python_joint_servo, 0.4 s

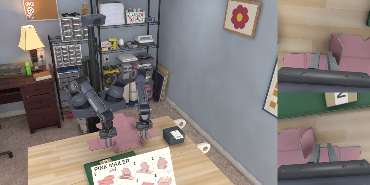R joints -16 64 -8 58 -13 62 22, 621 -82 42, 1 0 -100, -5 -100 0, 20. L joints -1 61 5 57 -27 65 13, 633 177 42, 0 0 -100, -5 -100 0, 20. Torso joints 592. Base. Camera 1902 -429 1120, -81 36 -46, 40 92 1
right.servo_j([-0.280, 1.122, -0.148, 1.011, -0.234, 1.089, 0.381])
right.gripper.move(0.020)
left.servo_j([-0.015, 1.069, 0.089, 0.999, -0.473, 1.142, 0.224])
left.gripper.move(0.020)
torso.move(0.592)
base.move(0.000, 0.000, 0.000)

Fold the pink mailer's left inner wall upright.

right.servo_j([-0.175, 0.899, -0.176, 1.362, -0.266, 0.922, 0.281])
left.servo_j([-0.038, 0.908, 0.067, 1.323, -0.484, 0.999, 0.315])
